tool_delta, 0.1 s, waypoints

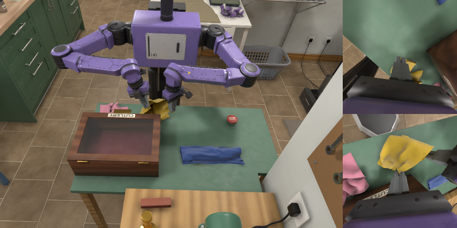R -90 825 820, 30 95 -6, 95 -31 -7, 2. L 37 855 827, -1 100 -7, -75 -5 -66, 2. Base. Camera 931, 3 73 68, 100 -4 0

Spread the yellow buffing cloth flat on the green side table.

R501514482503496502502 L530483462493505480501 B500500500
